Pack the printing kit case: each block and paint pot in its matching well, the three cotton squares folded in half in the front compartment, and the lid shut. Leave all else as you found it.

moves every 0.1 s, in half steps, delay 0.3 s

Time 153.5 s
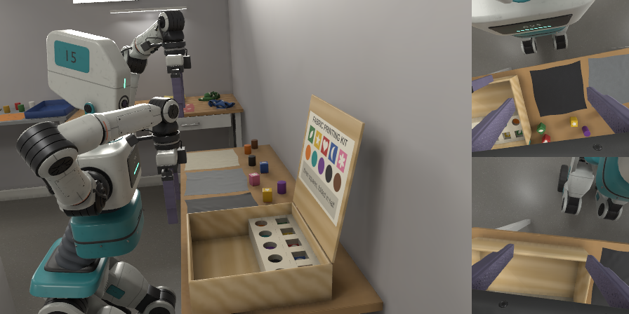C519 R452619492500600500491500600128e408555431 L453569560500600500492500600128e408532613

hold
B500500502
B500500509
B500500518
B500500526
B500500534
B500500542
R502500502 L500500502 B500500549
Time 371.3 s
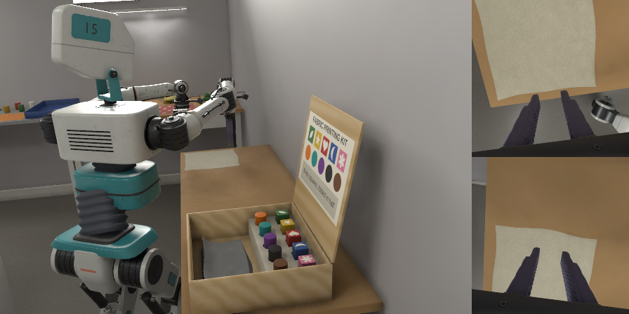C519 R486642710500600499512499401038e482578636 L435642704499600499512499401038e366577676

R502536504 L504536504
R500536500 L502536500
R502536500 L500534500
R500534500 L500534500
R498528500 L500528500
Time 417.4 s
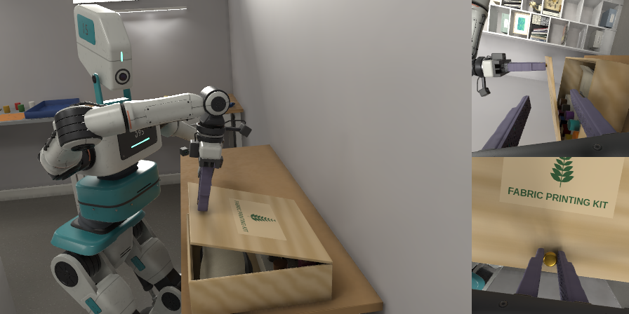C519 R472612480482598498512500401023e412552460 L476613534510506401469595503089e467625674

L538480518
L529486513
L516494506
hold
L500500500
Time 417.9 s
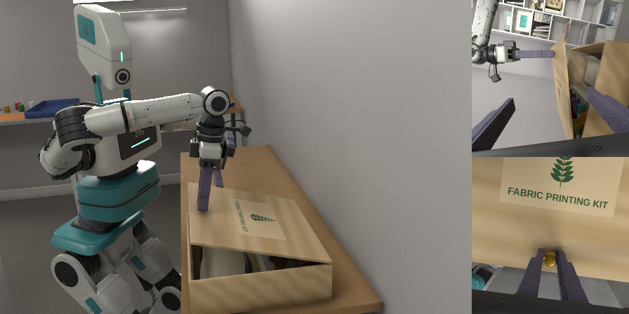C519 R472612480482598498512500401023e412552460 L486608540510507401469595503128e469610681

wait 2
R500502502500500498500
R498506502500500496500
R498510502501500494500
R496510502
R496508502500500496500
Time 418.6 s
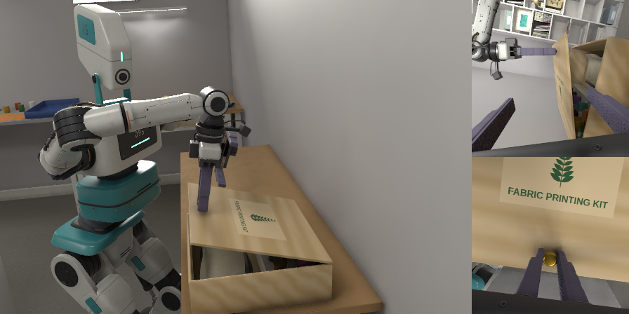C519 R472612480483599498512500401023e412552460 L487607540510507401469595503128e470607682

R498510502500500496500
R498510502500500496500
R498510502502500496500
R498510502502500496500
R498510502500500496500
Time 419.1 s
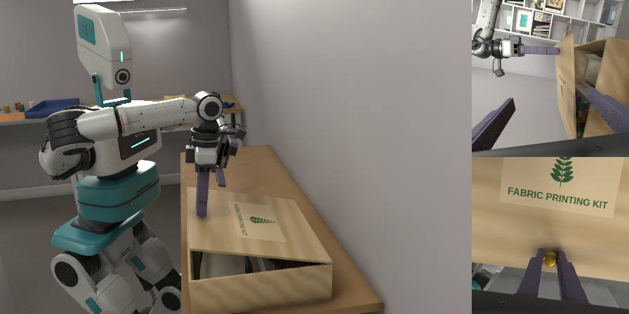C519 R471615479487599498512500401023e409553457 L487607540510507401469595503128e470607682

R498510502500500496500
R498510502500500496500
R498510502502500496500
R498510502503500494500
R498510502
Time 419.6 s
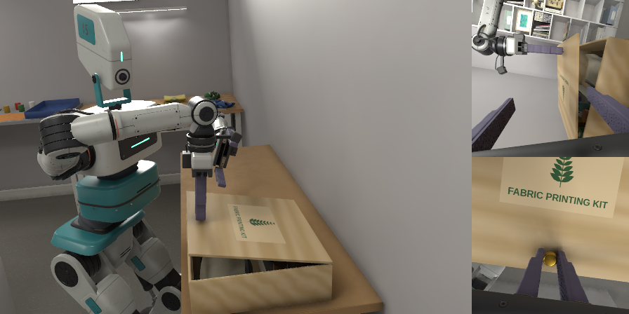C519 R470619479492600499512500401023e405555454 L487607540510507401469595503128e470607682

R498510502500500496500
R498510502500500496500
R498510502500500496500
R498510502500500496500
R498510502500500496500
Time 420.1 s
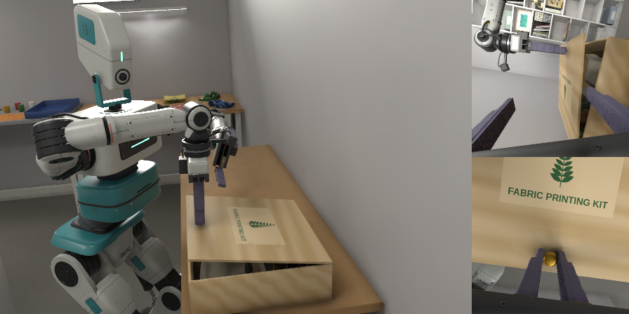C519 R469622479496600499512500401023e402556452 L487607540510507401469595503128e470607682

R498510502502500496500
R498512502502500496500
R498510502500500496500
R498510502500500496500
R498510502500500496500
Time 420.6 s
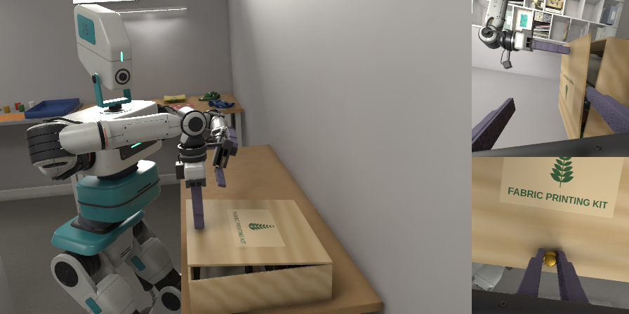C519 R469624479500600500512500401023e400558450 L487607540510507401469595503128e470607682

R498510502502500496500
R498510502502500496500
R498510502500500496500
R498512502500500496500
R498510502500500496500
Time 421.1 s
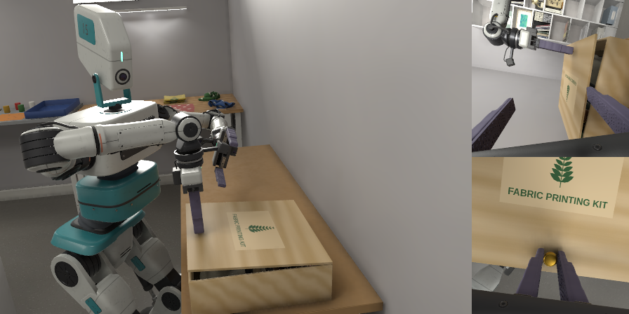C519 R469627479504600500512500401023e398559448 L487607540510507401469595503128e470607682

R498510502502500496500
R498510502502498496500
R498510502500498496500
R498510502500500496500e490500497
R498508502e492498497
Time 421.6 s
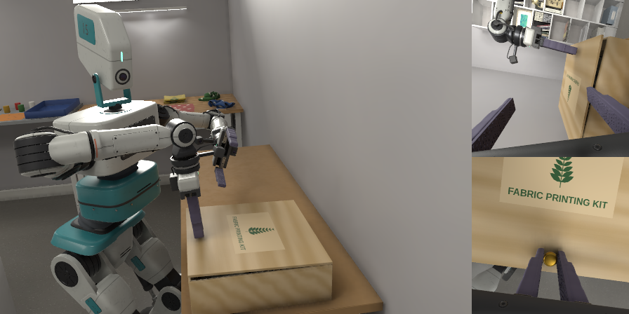C519 R468630479508600501512500401023e395561447 L487607540510507401469595503128e470607682

R498504502500500498500
hold
hold
R500500500500500500500
hold
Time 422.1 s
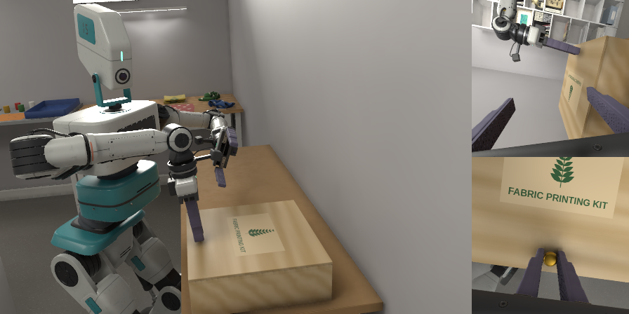C519 R468633479512599501513500401023e393562446 L487607540510507401469595503128e470607682

hold
hold
R500500500500500500528
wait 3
R500500500500500500507
R498490500
R498478502500500502507
R496464502
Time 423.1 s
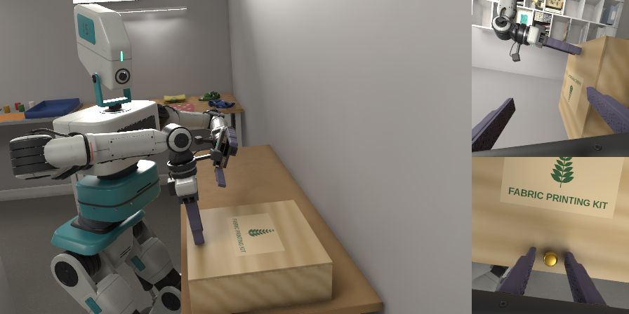C519 R468633479512599501513500401051e393562446 L487607540510507401469595503128e470607682

R494454499500500500516
R490444497
R484438494500500504517
R477438490499500508500
R472440481499500508515
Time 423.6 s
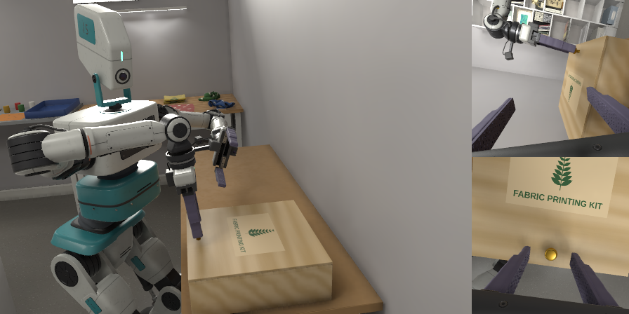C519 R467624479511599501513500401078e391559446 L487607540510507401469595503128e470607682

R466444474499500508500e481482504
R463452470499500508511e478484502
R463458470499500508500
R465466470499500508506
R468474475499500506500
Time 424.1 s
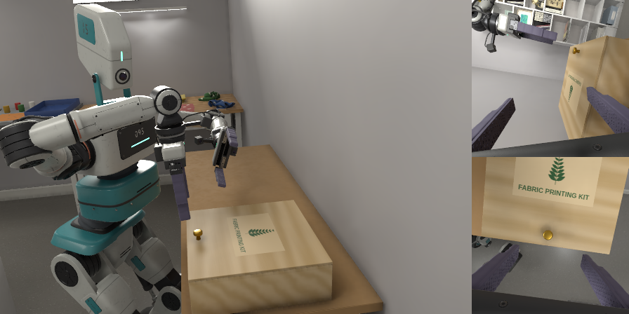C519 R459607474505600501513500401120e387555447 L487607540510507401469595503128e470607682

R476480477500500504500
R485488486
R494496495
hold
hold
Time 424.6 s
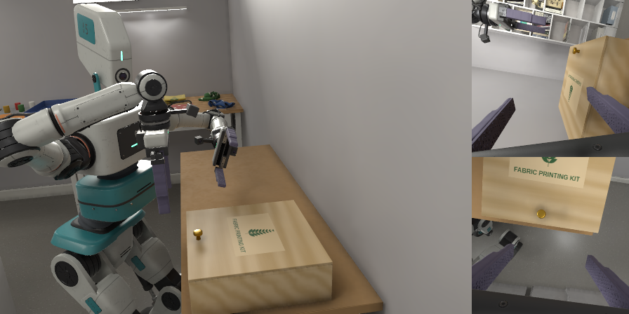C519 R451600468501600501513501401128e383554446 L487607540510507401469595503128e470607682

hold
hold
hold
hold
hold
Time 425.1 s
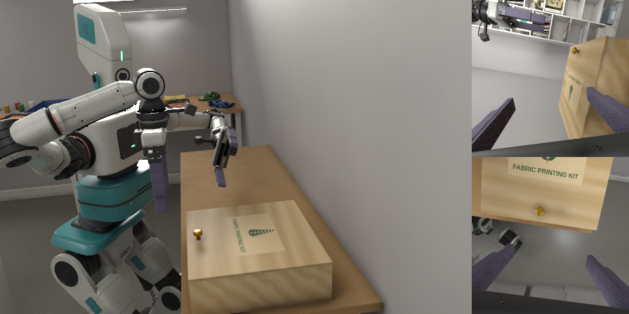C519 R451599467500600500513500401128e382554446 L487607540510507401469595503128e470607682

hold
hold
hold
hold
hold
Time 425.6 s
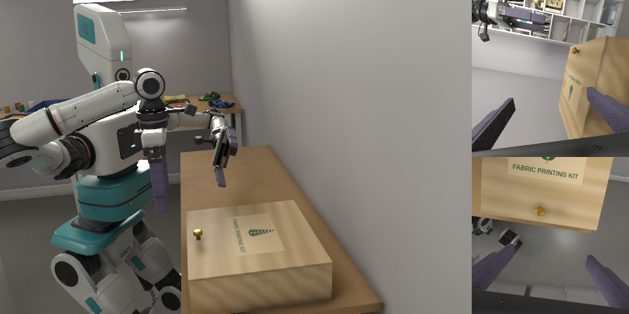C519 R451599467500600500513500401128e382554446 L487607540510507401469595503128e470607682

done
